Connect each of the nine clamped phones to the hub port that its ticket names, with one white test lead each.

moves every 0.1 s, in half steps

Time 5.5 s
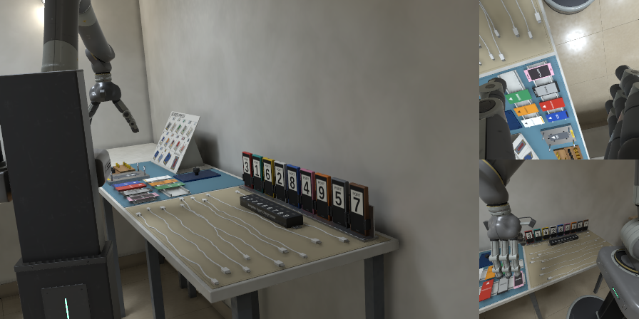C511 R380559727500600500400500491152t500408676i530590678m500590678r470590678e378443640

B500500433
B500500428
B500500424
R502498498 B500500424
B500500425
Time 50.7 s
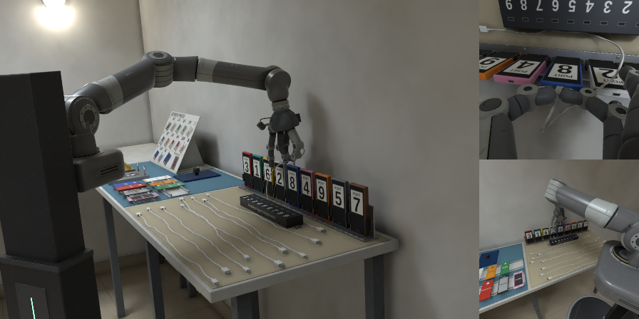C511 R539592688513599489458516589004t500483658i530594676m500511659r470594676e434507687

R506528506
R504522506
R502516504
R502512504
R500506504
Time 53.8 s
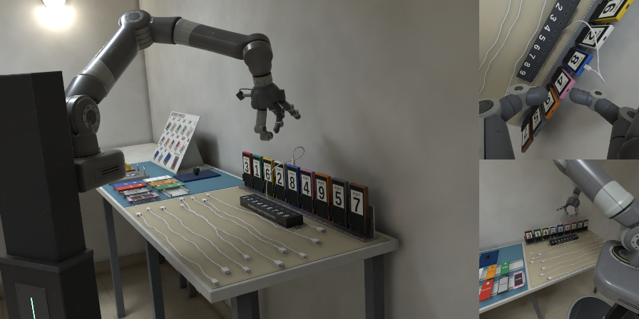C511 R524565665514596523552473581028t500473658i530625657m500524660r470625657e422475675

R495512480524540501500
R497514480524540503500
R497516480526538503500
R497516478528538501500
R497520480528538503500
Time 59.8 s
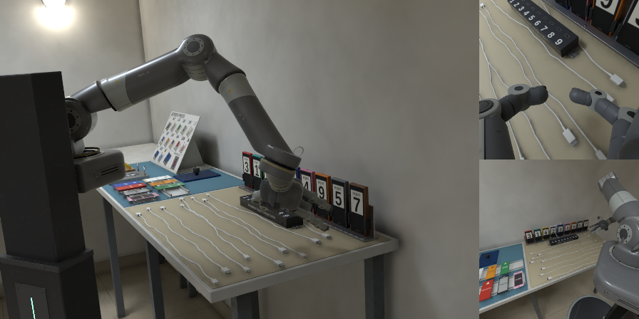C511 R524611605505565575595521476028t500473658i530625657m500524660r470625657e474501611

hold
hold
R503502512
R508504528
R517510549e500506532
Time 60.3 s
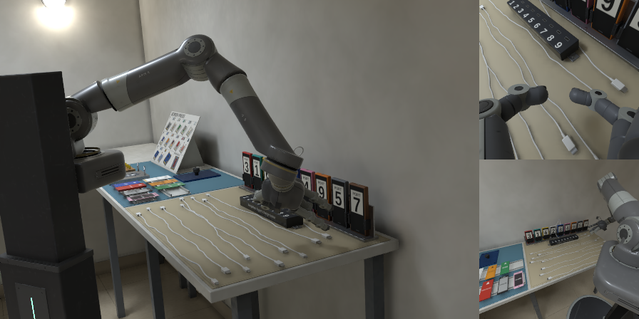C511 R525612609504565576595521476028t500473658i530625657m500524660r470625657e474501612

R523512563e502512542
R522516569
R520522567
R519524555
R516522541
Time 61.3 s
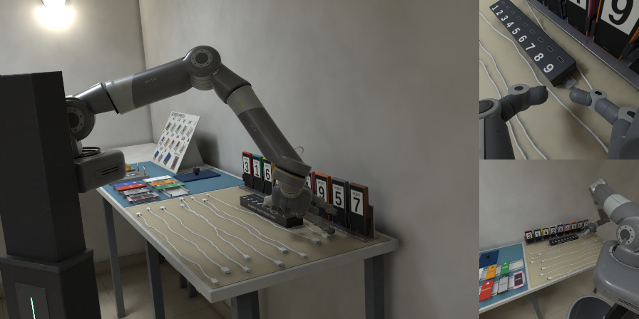C511 R532622629504565576595521477028t500473658i530625657m500524660r470625657e475508624

R488502493
R482500491
R476498491
R473500489
R475500489
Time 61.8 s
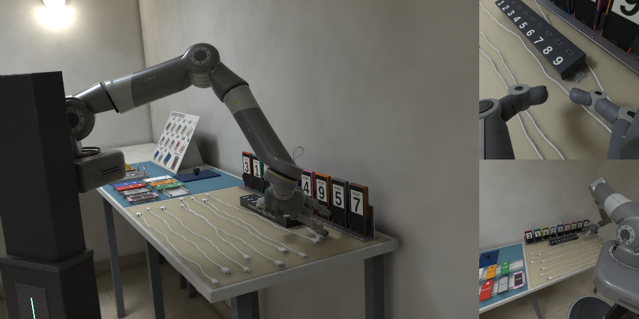C511 R526622627505565576595521476028t500473658i530625657m500524660r470625657e475506624

R480500491
R486500495
R492500498
R496498500
R502488500e496492508
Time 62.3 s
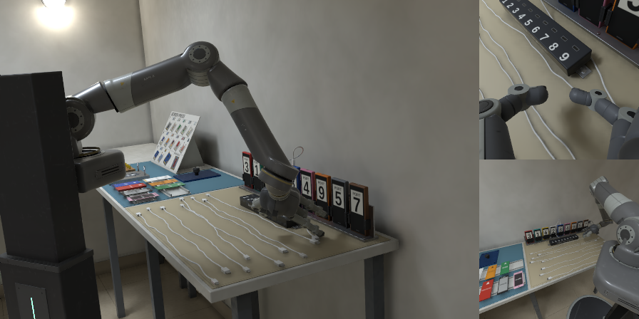C511 R523622626504565576595521476028t500473658i530625657m500524660r470625657e475505623

R504474502e494486508
R504458504e490472505
R504450502e486464503
R502466500
hold
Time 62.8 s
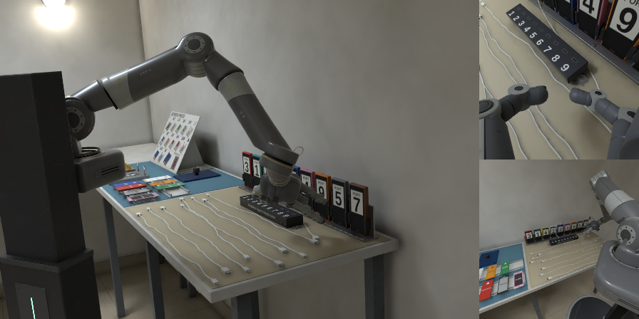C511 R524612626504565575595521476028t500473658i530625657m500524660r470625657e472499625

hold
hold
R498484500t500504500m500496500
R498468500t500505500m500495500
R492452496t500501500m500499500
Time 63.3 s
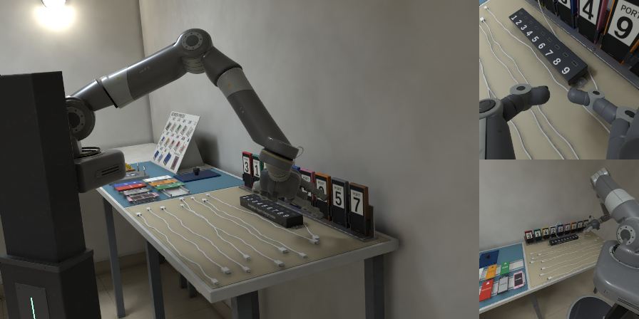C511 R524608626504565576595521476022t500476658i530625657m500521660r470625657e471496625

R484440493t500503499i500498502m500495498r500498502
R477420489t500501500i500499500m500499500r500500501e468440502
R467408482t500502499i500498501m500494498r500498502e460432502
R459404480t500507497i500496504m500488495r500494505e454428498
R457408480t500501500i500503497m500498500r500499500e450432493
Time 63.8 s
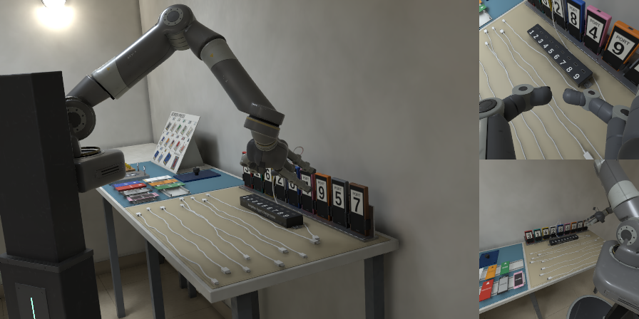C511 R516585622505566575595520476010t500480656i530619662m500513657r470618662e461479625

R461420482t500500501m500504502r500505496e454442492
R465432484r500509492e460452492
R473448487
R479462489m500502501r500504496
R484474493
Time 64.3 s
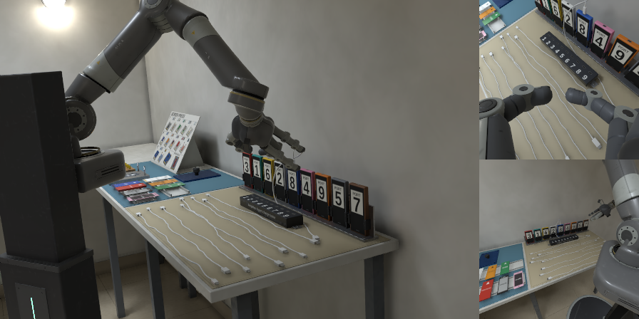C511 R508569618505565575595521476017t500478658i530624657m500519660r470623659e450466624

R492484496
R496492498r500504496
hold
R500500500
hold
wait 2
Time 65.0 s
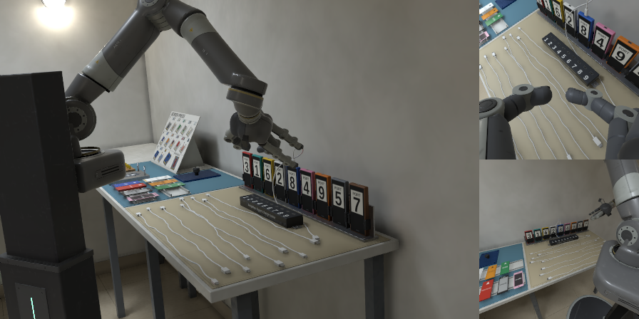C511 R507568617504565576595521476018t500478658i530624657m500519660r470622659e449465623

R500502500498498498500
R500506500498496496500
R498510500498494496500
R498514500496492496500
R498516500494490494500
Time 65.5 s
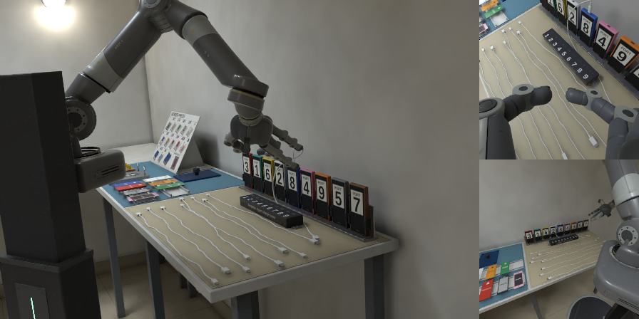C511 R507570617503567574597517481018t500478658i530624657m500519660r470622659e450466624

R496520500492488492500
R496522498493486490500
R496524498491484487500e509516523
R496526498491482487500e510520529
R496528498491478487500
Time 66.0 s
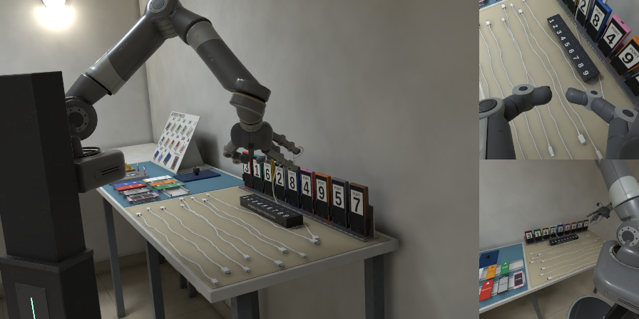C511 R505577617499573569600505496018t500478658i530624657m500519660r470622659e452470629

R496530496489476485500r500504496
R494532494487474485500
R490534495487472485500
R492534494487470483500
R492534492487466483500e510530539
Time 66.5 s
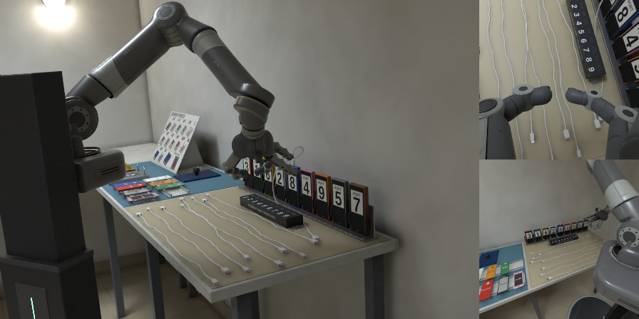C511 R503587615493581559597491523018t500478658i530624657m500519660r470622659e455476637

R493534490485464483500e508534542
R492534492485462483500e506532542
R493532490485458485500e504532540
R495530488485456485500e504536542
R495530488485454485500e502538544
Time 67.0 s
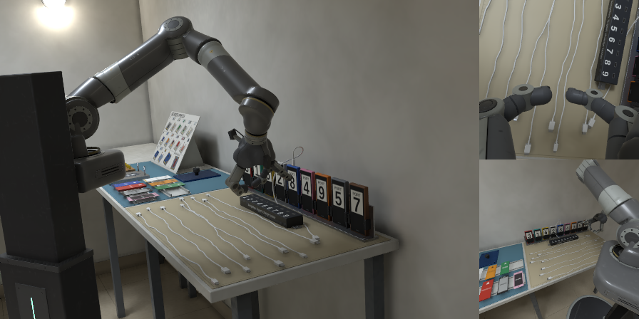C511 R501596611486589543578483560018t500478658i530624657m500519660r470622659e457485648

R493528486485452485500e498536546
R495526484485450485500e496538546
R497524484487448487500e494540546
R499520484487446489500e492542546
R499516484484444491500e487542549
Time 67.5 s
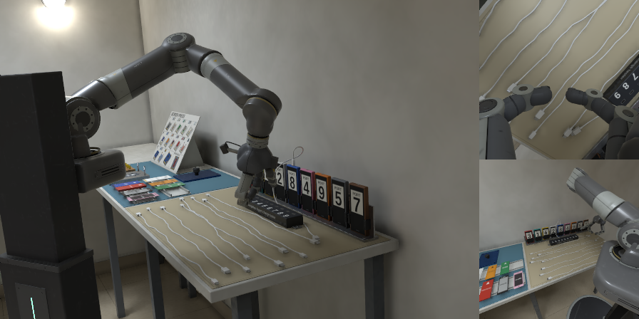C511 R500602606481596522536486592018t500478658i530624657m500519660r470622659e456496660

R501514484484444491500e485542547
R503510484484442493500e484542545
R505506484484442495500e482544545
R507504486486442497500e482544543
R507502488486442499500e480544541
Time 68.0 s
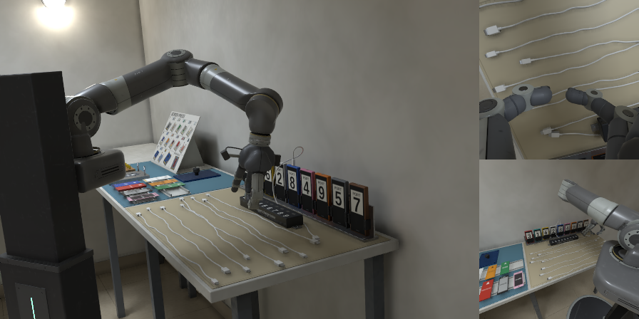C511 R501604602480598500487498599018t500478658i530624657m500519660r470622659e452507672

R509498488486442501500e476544541
R511496491484442503500e474542539
R512494493484444503500e472544539
R512492495486444505500e472548537
R514490497484446507500
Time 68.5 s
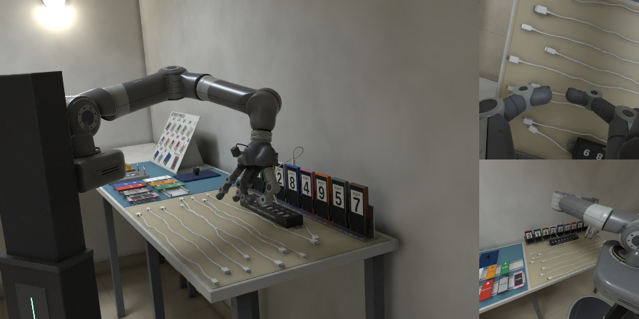C511 R505603598484595474432509573018t500478658i530624657m500519660r470622659e445519682

R516490501483446509500
R516490505483448511500e473544527
R514488505483452511500e473548525
R516488507483454511500e469544524
R516488509483456513500e469542522
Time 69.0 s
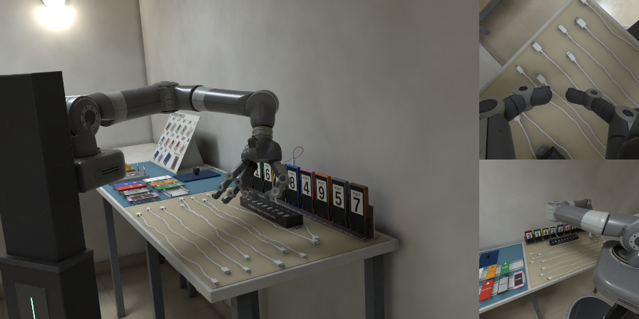C511 R509600599491589455407508536018t500478658i530624657m500519660r470622659e437531690

R513486511485458513500e471542518
R513486511485462511500
R511488511485464511500
R513488511485468511500
R511488513487472511500e479532509
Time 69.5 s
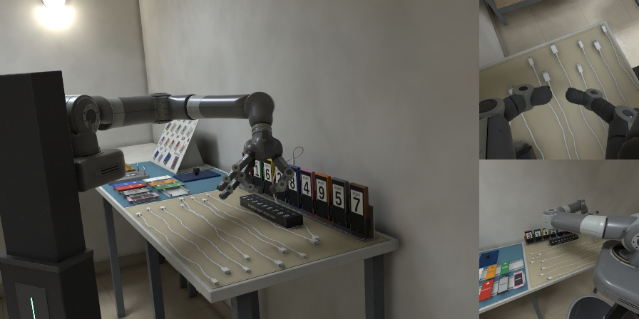C511 R513596602499581441400499500018t500478658i530624657m500519660r470622659e430540694

R511490513487474511500
R509490511489476509500
R508490508492480508500
R506492508492484506500
R506494508494488506500
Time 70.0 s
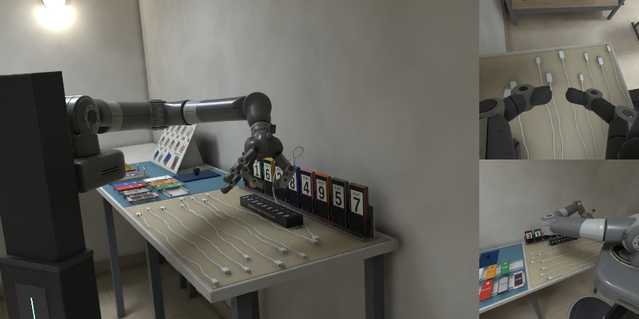C511 R516593604505575434403489479018t500478658i530624657m500519660r470622659e425546696

R504496506496490504500
R504498502496494502500
R502498502
R500498502
hold
hold
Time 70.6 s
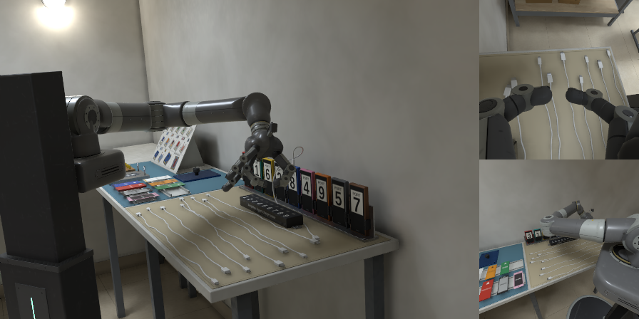C511 R516592605507573433404486475018t500478658i530624657m500519660r470622659e424547696

hold
R512504505e506508496
R525510513
R543518520
R555526525
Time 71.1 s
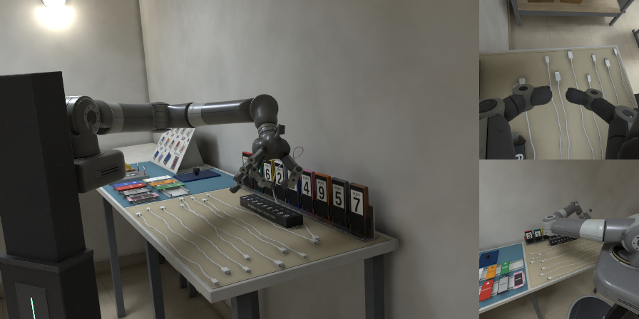C511 R523595609507573432404486475018t500478658i530624657m500519660r470622659e427548695

R568540534
R576552538500498500500
R574566536
R564576531
R547576523502498498500
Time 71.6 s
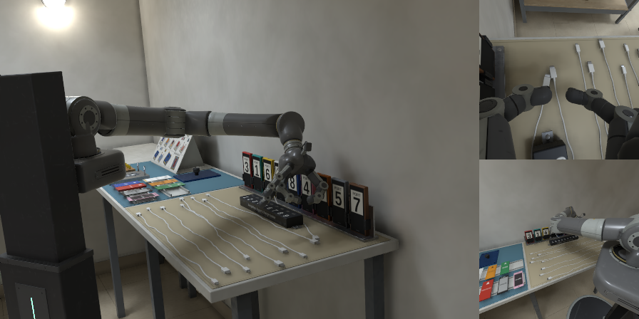C511 R542612618506573432404485475018t500478658i530624657m500519660r470622659e441552686

R529572516e519538475
R514554509
R504538502
R502518500
R500506500
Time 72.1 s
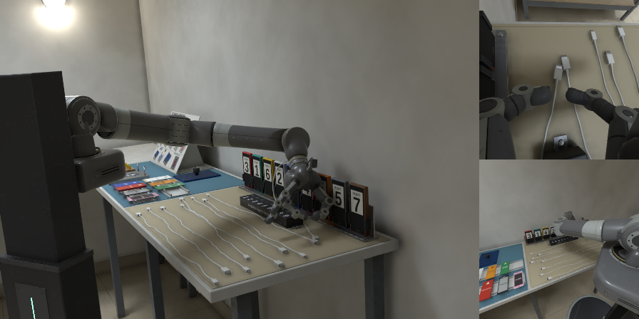C511 R545623619507573432404486475018t500478658i530624657m500519660r470622659e444559681

hold
hold
R500506492
R503514482
R504530468
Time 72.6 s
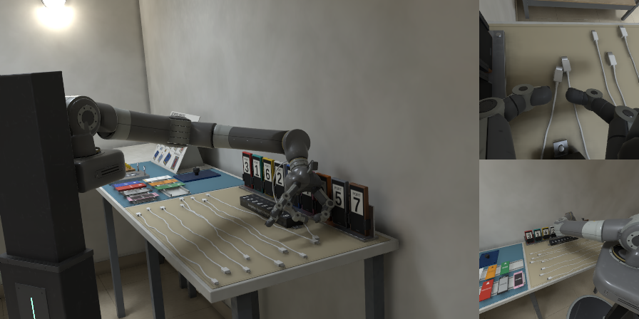C511 R546625617507574433404486474018t500478658i530624657m500519660r470622659e444560681

R504542462500498500500
R504538470
R503526484
R500516494
R500512498
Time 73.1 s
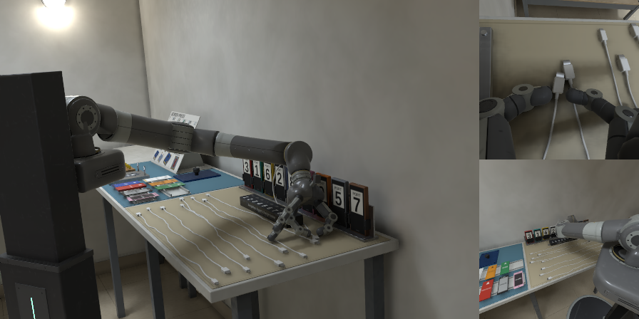C511 R546633611508574433405486474018t500478658i530624657m500519660r470622659e446564677

R500506500
R500506500
hold
Rt500499501
Rt500499502
hold
Rt500503502m500496500r500503497
Rt500504501m500495500
Rm500495500
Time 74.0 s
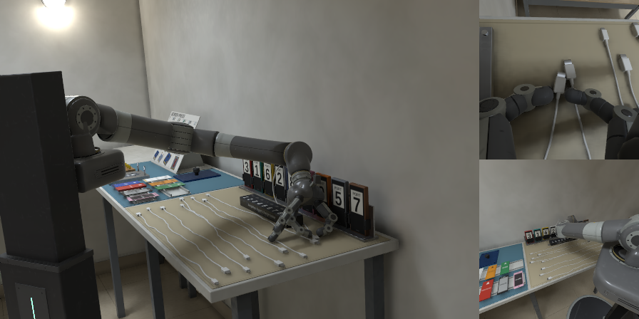C511 R547633611508574433404487474013t500481658i530624657m500517660r470622660e446565677

Rt500504500m500495500r500503497
Rt500500501m500498500
Rt500503498i500498502m500492496r500502499
Rt500508495i500494505m500485491r500498501
Rt500512493i500493506m500479487r500494505
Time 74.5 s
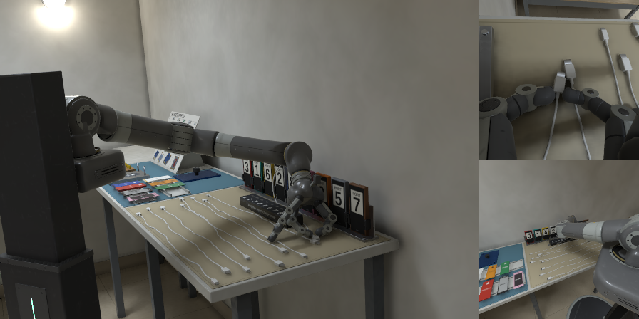C511 R546634611508574433404487474009t500482657i530623659m500515660r470621660e446565677

R498504498i500492506r500492506
R498500498i500492506r500492506
R498494498i500492506r500492506
R500484498t500513493i500492505r500492506
R500474500i500492505r500492505
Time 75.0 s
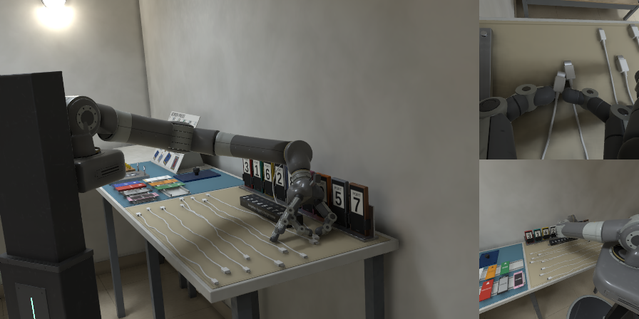C511 R546632611508574433405486474009t500482658i530611668m500514660r470613667e446564678

R500464500t500510494i500492505m500484491r500492505
R500462500t500507496i500492505m500490495r500492505
R500476500i500492505r500492505
Ri500493504r500493504
hold
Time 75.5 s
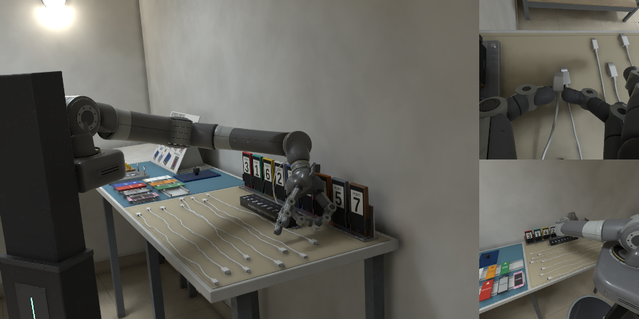C511 R546625611508574433405486474008t500482658i530599675m500513660r470601674e445560679

hold
R500480502i500499500m500489494r500498501
R500456502m500488494
R500430502502502498500
R500410500504504496500i500498500e499456512
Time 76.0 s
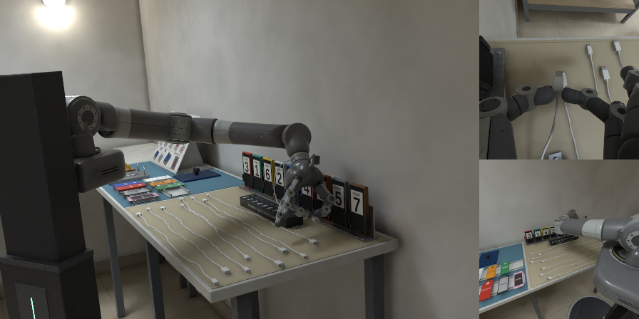C511 R546619611508574433404486474008t500482659i530596676m500513660r470598675e445555681

R502386500511508491500
R502372502517516483500
R500370504523522475500
R502376506528524469500
R504378508530522470500t500509495m500487493e490406503
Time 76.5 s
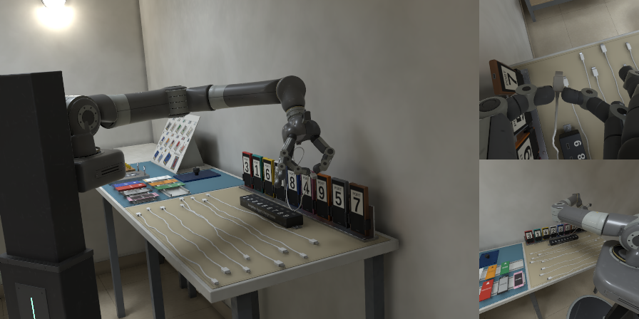C511 R547583612514583446401509489008t500482659i530594676m500513660r470598675e445532684

R503378512532522472500t500510494m500485491e488408497
R503378516534522472500t500511493m500483489
R505378520534520472500t500513492m500481488
R506380532535520474500t500514491m500479486
R508386544537520476500t500516490m500477484
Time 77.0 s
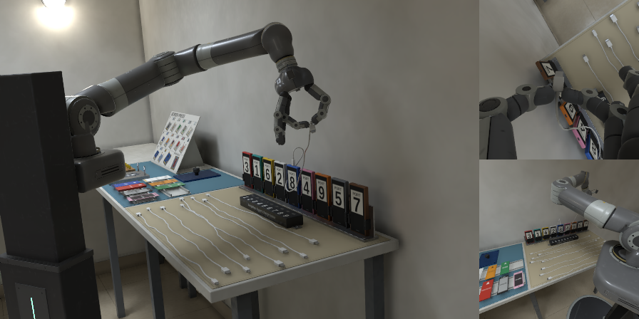C511 R548550619530590469408535516008t500482659i530594676m500513660r470598675e440505682

R506402566539518476500r500499500
R499422588539518478500e454440500
R480454605541518480500r500499500e439460517
R464490608541518482500r500498501
R453540588543518486500
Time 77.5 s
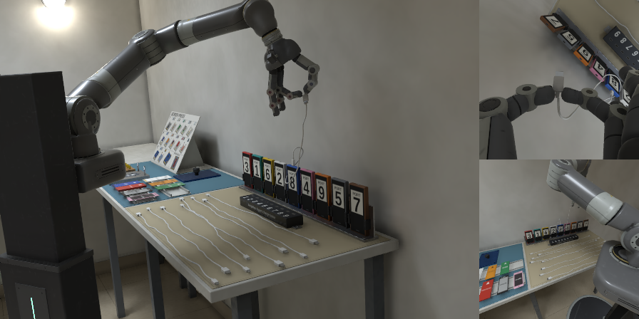C511 R546533644545589497422541547008t500482659i530594676m500513660r470596676e425489684

R453584560545518488500
R462612532545518490500e455510526
R471622514542518492500e479512515
R478626507542520494500e500506504
R480626501544522494500e518504497
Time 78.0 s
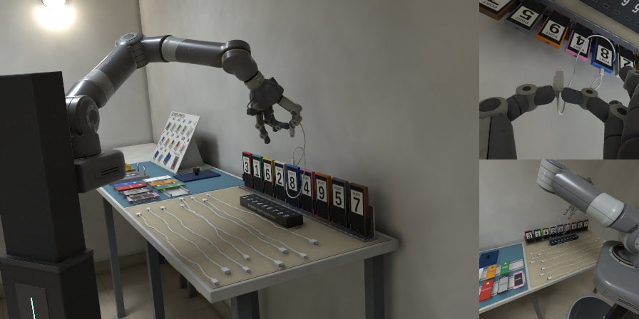C511 R536562654556580523437523574008t500482659i530594676m500513660r470595677e415491689

R482624497544522496500e534510492
R482624497542522498500e549518489
R484628497536520500500e559532489
R486630495528518499500e563550491
R488620495518510499500e556560495
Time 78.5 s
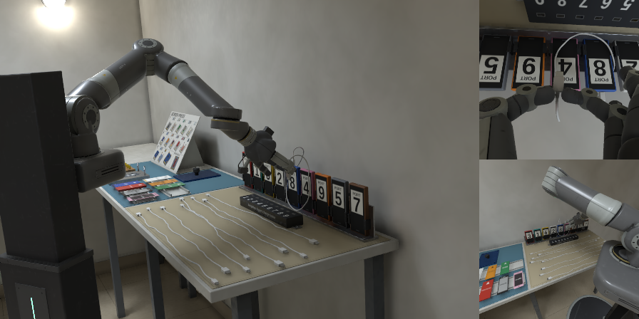C511 R532593654564568537453496588008t500482659i530594676m500513660r470595677e428499687

R492600496508504500500e544560498
R494576498e530548500
R494554500e518538501
R496534498t500514491m500479486r500499500
R498520500t500511493i500498501m500484490r500498501
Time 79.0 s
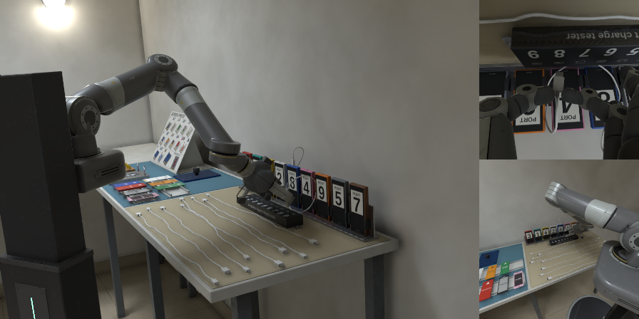C511 R530616653565566538457491590008t500482659i530594676m500513660r470595677e435511687

Rt500508495i500497502m500488494r500497501
R500502500i500499501r500499500
hold
Ri500501499r500502499
hold
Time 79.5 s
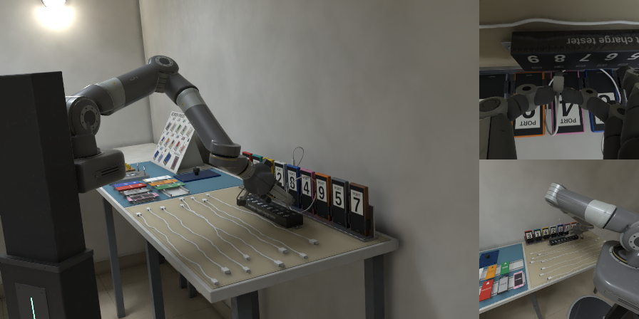C511 R530617653565566538456491590008t500482659i530593677m500513661r470593677e435512687

R502502500500504498500
R502506502498506498500
R500508502t500507496i500501500m500489494
R500508500
R500506498
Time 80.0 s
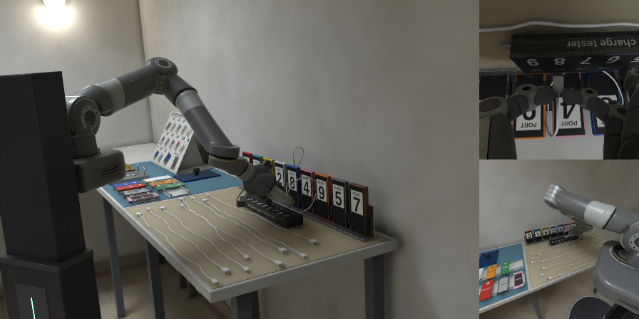C511 R531618653566566536459492591008t500482659i530594676m500513661r470594677e434513688

R500504500502500500500
hold
R500502500m500489493
Rt500508495m500487492
Rt500509495m500485491
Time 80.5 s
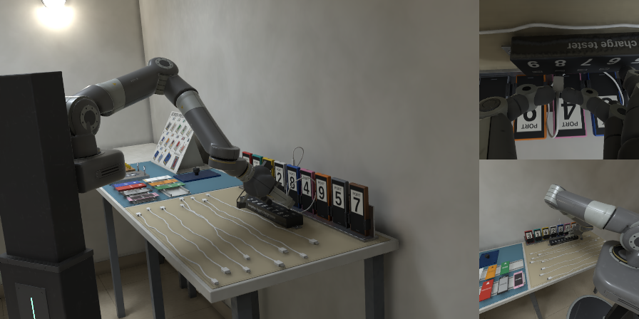C511 R531619653566565536459491591008t500482658i530594676m500513661r470594677e435513688

Rt500511494m500482489
R498500502498500502500t500512493m500481488
R498500504496498502500
R500500502496498508500t500511493m500483489
R502500500493498516500t500507496i500499500m500488493r500499500
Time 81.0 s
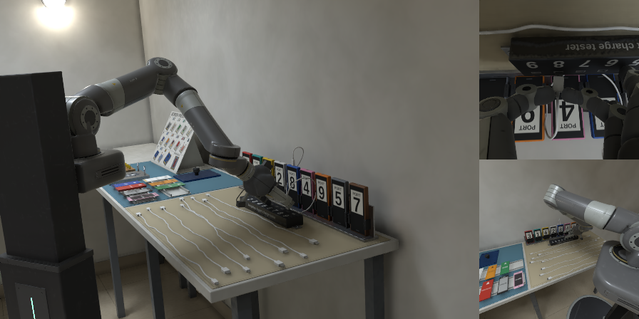C511 R530619654564568536458492590008t500482659i530594676m500513661r470594677e434513688

R502500500489498521500t500506497m500490495
R502500502485498525500r500501500e490490503
R502500504481498525500t500507496i500501500m500490494
R502500504479498525500
R502500506479498527500t500508495m500488493
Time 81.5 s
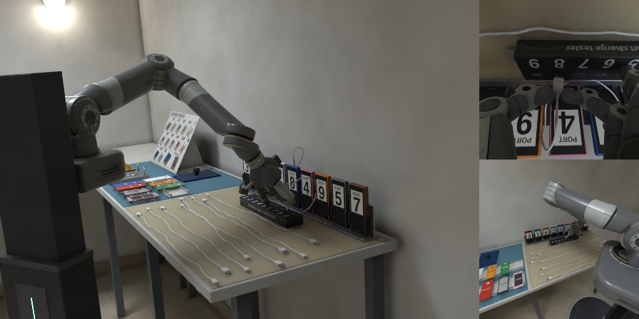C511 R530619654546585526458496590008t500482659i530594676m500513660r470595676e432509689

R502500506479500527500t500509494m500487492
R502502504479500525500t500510494m500485491
R500502504479500525500t500511493m500483490
R500502504481500527500t500512493m500482489
R502504504482500529500
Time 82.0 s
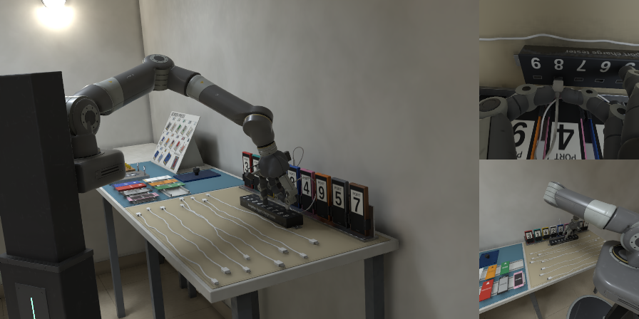C511 R530619655524597508458503590008t500482659i530594676m500513660r470595677e433510688

R502504502482500529500
R502504502485500527500
R500504500491500518500
hold
hold
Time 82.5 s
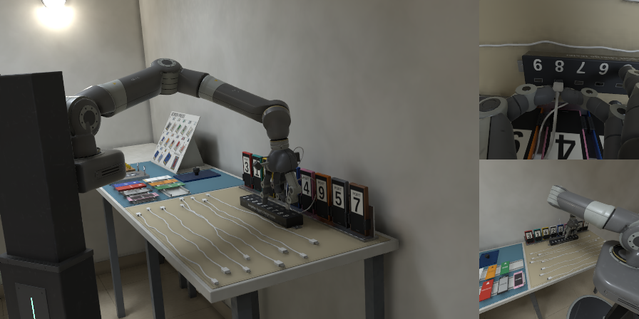C511 R531619655506600497457505590008t500482659i530594676m500513660r470595677e439514685

hold
R498508500t500514491i500501500m500479487
R498514500t500517489m500476484
R496516502502500502500m500475484
R494520502504500502500i500499500
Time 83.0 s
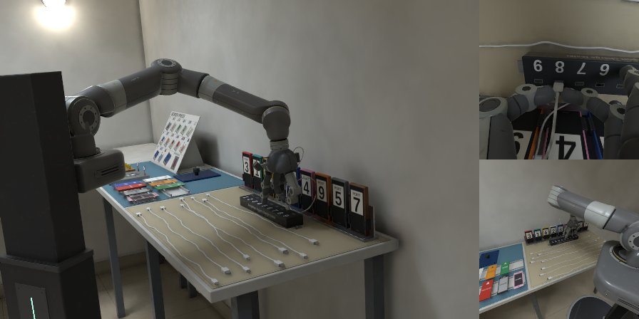C511 R531619654506600498457505590008t500482659i530595676m500513660r470595677e440514685

R492524502
R494524502504498502500
R496528504504498504500
R498530504504500504500
R498522506
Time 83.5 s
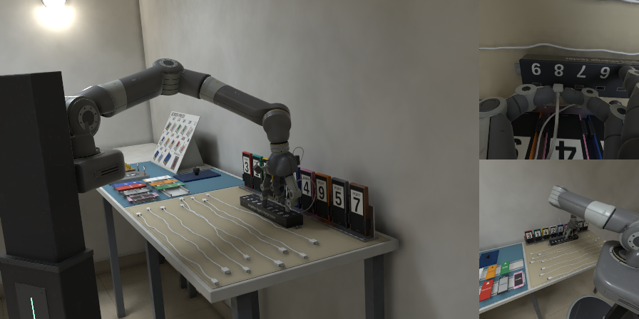C511 R530621654505600500457502590009t500482658i530594676m500514660r470595677e441514684

R500522506
R500518506
R498512504
R498508504
R496504504
